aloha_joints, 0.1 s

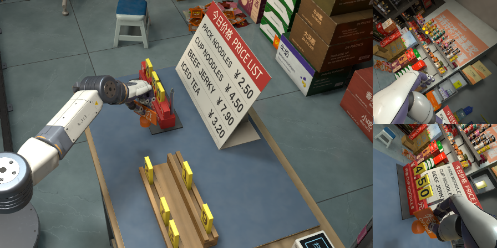R joints 50 79 -55 112 58 -44 7, 565 -384 177, 29 -20 -93, 86 49 16, 0, tips 16 41 124, 22 55 125, 7 52 125, -10 42 56, -22 41 51. L joints 18 16 -28 142 -20 -63 123, 512 87 386, 71 -70 12, -70 -72 -5, 96, tips 15 12 123, 21 -106 124, 4 -106 125, -13 -107 122, -28 -104 102. Torso joints 739. Camera 112 -1129 1069, 43 52 -74, 80 -59 5
[0.317, 0.280, -0.493, 2.482, -0.353, -1.093, 2.140, 1.00, 0.015, 0.012, 0.123, 0.021, -0.106, 0.124, 0.004, -0.106, 0.125, -0.013, -0.107, 0.122, -0.028, -0.104, 0.102, 0.871, 1.378, -0.953, 1.957, 1.016, -0.761, 0.123, 0.00, 0.016, 0.041, 0.124, 0.022, 0.055, 0.125, 0.007, 0.052, 0.125, -0.010, 0.042, 0.056, -0.022, 0.041, 0.051, 0.739]

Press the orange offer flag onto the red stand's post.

[0.318, 0.281, -0.491, 2.483, -0.350, -1.094, 2.139, 1.00, 0.015, 0.012, 0.123, 0.021, -0.106, 0.124, 0.004, -0.106, 0.125, -0.013, -0.107, 0.122, -0.028, -0.104, 0.102, 1.030, 1.224, -0.973, 1.898, 0.888, -1.020, 0.306, 0.00, 0.021, 0.081, 0.099, 0.019, 0.034, 0.115, 0.004, 0.030, 0.111, -0.010, 0.042, 0.056, -0.021, 0.041, 0.052, 0.738]
